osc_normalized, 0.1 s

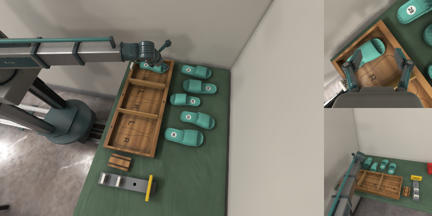R 838 254 105, 19 50 -84, 80 -57 -16, 76. Base. Camera 952 -342 810, -8 41 -91, 98 19 0

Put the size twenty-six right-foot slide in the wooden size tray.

[0.058, -0.050, -0.001, -0.001, 0.005, -0.269, -0.57, 0.000, 0.000, 0.000]
